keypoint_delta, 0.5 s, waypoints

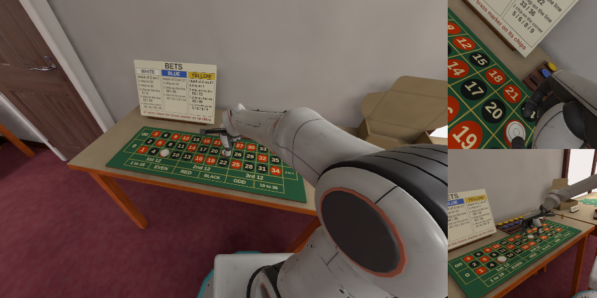R 13 538 565, 0 100 1, -5 -1 100, 25, tips 24 34 155, 24 98 157, 9 63 95, -14 59 84, -31 57 76. Base. Camera 565, 0 69 73, 100 0 0

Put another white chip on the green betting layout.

R632479600499500494499500503t499498499i500504500m500499511r500499509l501498508 B500500500
